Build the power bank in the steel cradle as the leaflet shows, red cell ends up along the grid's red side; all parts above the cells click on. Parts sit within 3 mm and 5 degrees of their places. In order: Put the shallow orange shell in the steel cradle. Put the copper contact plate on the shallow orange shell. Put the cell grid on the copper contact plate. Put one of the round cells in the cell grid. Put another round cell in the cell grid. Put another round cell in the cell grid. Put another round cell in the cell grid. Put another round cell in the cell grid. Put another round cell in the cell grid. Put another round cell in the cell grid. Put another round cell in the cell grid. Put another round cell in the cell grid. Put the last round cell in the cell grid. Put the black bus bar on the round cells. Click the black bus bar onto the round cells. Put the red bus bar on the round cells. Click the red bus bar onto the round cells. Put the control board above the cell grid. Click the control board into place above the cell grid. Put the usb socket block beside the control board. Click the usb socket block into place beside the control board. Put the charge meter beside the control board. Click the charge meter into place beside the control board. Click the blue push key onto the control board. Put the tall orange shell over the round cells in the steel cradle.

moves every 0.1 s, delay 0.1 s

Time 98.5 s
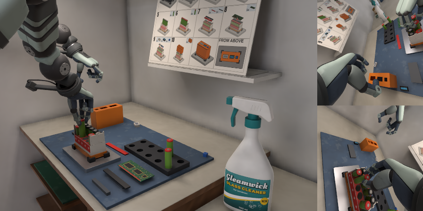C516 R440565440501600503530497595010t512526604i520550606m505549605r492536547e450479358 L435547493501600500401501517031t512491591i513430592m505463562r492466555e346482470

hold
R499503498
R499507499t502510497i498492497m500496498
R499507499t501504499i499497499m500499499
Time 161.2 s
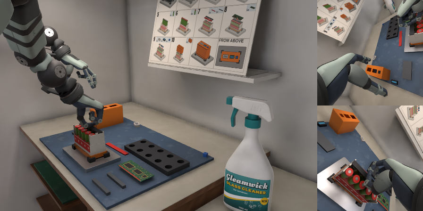C516 R447570438500600500578500563000t515536588i518543589m506538553r492536547e436477370 L426548491501600500400501497081t513510603i520412605m505410605r492466555e356466449

R499492498t500497501i498502501m500499504r500499504 L507502488500497500500t500489501i500507500m500508500
R503490495501498500500t500490502i497510502m500499507 L515505481500494500500t500486501i500510500m500511500
R509486488501495500500t500488502i497512502m499500506r500497506 L523508474500491500500t500488500i500508499m500511500
R518484479500492500500m499500505r500498506 L528509469500489500500t500488500i500508499m500511500
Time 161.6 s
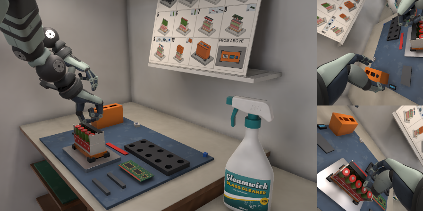C516 R449565436500600501576499565003t515528590i516551591m506537559r492535551e438474365 L432551484501600500401501488063t513497604i520423605m505421605r492466555e361465445

R526485470500488500500m500500504r500499504 L528508467500488500500t500488500i500509500m500511500
R529486465500486500500r500500503 L527508468500488500500t500488500i500511500m500511500
R530488463500486500500r500500501 L527509469501489500500t500488500i500511500m500512500
R530489464500486500500 L526509470501489500500t500490500i500511500m500512500
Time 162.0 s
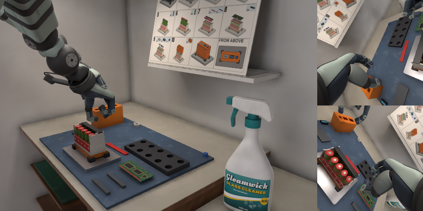C516 R461559421500600501562499579010t515523590i515555591m505537562r492534556e449471343 L444555469501600500404501471036t513483604i520434605m505434605r492466555e371464434

R530489465500486500500 L526509470500488500500t500498500i500511500m500511500
R530489465500486500500e522514447 L526510470500489499500t500498500i500504500m500504500
R530489465499486500500e518517449 L526512470500489499500t500498500i500504500m500504500e525510481
R530489465499486500500 L524517472500488500500t500496500i500501500m500501500e523512491
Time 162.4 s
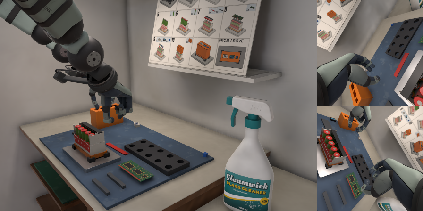C516 R475554405500600501544499590010t515523590i515555591m506537562r492533556e457477319 L456560455501600500411501455023t513479605i520443605m505443605r492466555e382467423

R529489465500486500500 L521522476500488500500t500499500e524515500
R525490470500488500500 L516528482500489500500t500499500e525519506
R519492477500491500500 L510535488500489500500t500495498i500503499m500503499e526523511
R511495486499494499500 L504535495500490499500t500499500i500501500m500501500e524523513
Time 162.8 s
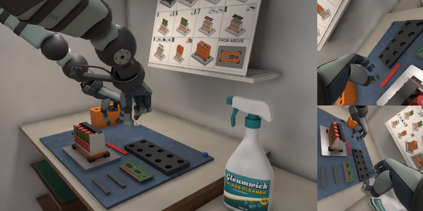C516 R485551392499600501529499596010t515523590i515556591m506537562r492533556e458482305 L463570447500600500419500441020t513477605i520444605m505444605r492466555e390472423

R504497495 L500527499500492499500e518519514
R499499500 L498517500500495500500t500502501e511513511
R498499501500500500500 Le505507505
R498499500 L498500500
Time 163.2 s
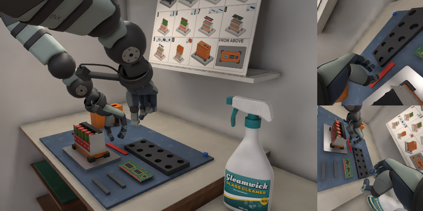C516 R487550390500600500525500597010t515523590i515556591m506537562r492533556e458484301 L464581446501600499426500433018t513476605i520445605m505446605r492466555e397480428

L498499500
hold
hold
R498500501
R497500502 L498500502
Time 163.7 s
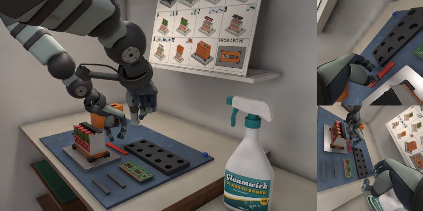C516 R487550390500600500525500597010t515523590i515556591m506537562r492533556e458484301 L464581446501600500425500433019t513476605i520445605m505446605r492466555e397480428

R497500502 L497500502
hold
hold
hold
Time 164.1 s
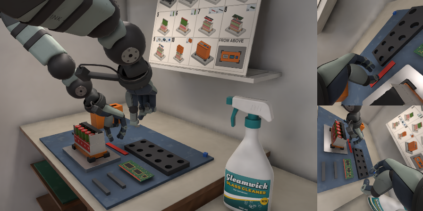C516 R487550391500600500525500597010t515523590i515556591m506537562r492533556e458484302 L463581446501600500425500433019t513476605i520445605m505446605r492466555e397480429

R499499500 L499504500
L499508500
L499511501
L499512501500500499500e506510509
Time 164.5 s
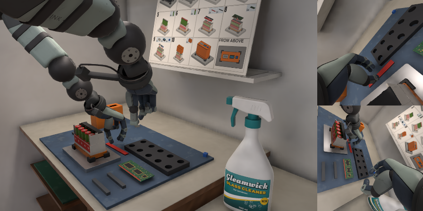C516 R487550391500600500525500597010t515523590i515556591m506537562r492533556e458484302 L464584447501600500425500433019t513476605i520445605m505446605r492466555e399482429

L498511500e505510511
L498509500e504509509
L499506500
L499503500
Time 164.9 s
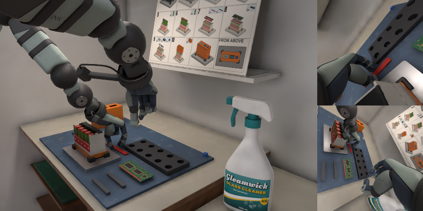C516 R487550391500600500525500597010t515523590i515556591m506537562r492533556e458484302 L464588447501600499426501433019t513476605i520445605m505446605r492466555e401485433

hold
hold
Lt500498500i500501500m500501500
Lt500495500i500505500m500505500
Lt500495500
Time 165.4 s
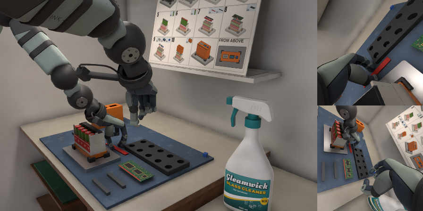C516 R487550391500600500525500597010t515523590i515556591m506537562r492533556e458484302 L464588447501600500426501433017t513475605i520445605m505446605r492466555e401485433

Lt500494500i500505500m500505500
Lt500493499i500505500m500505500
Lt500493499i500505500m500505500
Lt500497499i500505500m501500500
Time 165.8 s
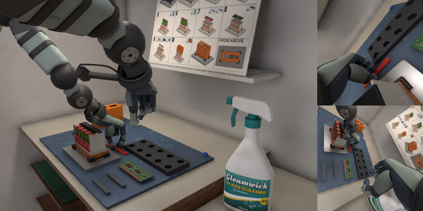C516 R487550390500600500525500597010t515523590i515556591m506537562r492533556e458484302 L463588446501600499426501433009t513473605i520451606m505452606r492466555e401485433

Lt500495498i500500499m500500499
L499501500500501500500m500500499r500500499
L499501503500506500500t500495499
L499500506500510500500
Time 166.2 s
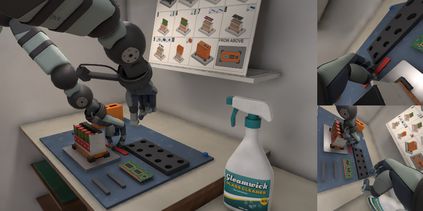C516 R487550390500600500525500597010t515523590i515556591m506537562r492533556e458484302 L464588447501600499423501436008t513472605i520451605m505452605r492466555e400485434

L499500509500512500500
L499500509500512499500
L499500508500512500500
L499500507500513500500
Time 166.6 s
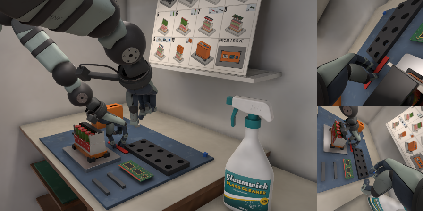C516 R487550391500600500525500597010t515523590i515556591m506537562r492533556e458484302 L464588450501600499413501451008t514471605i520450605m505452605r492466554e397485440

L499500508500513500500
L500500508500512500500
L500500508500512499500
L500500508500511499500
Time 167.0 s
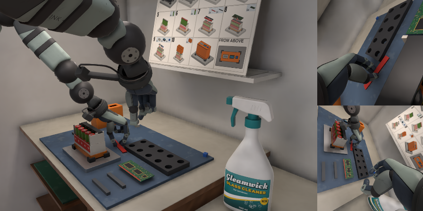C516 R487550390500600500525500597010t515523590i515556591m506537562r492533556e458484302 L465588453501600499406501467008t514471605i520451605m505452605r492466554e395485444

L499500506500507500500
hold
hold
hold
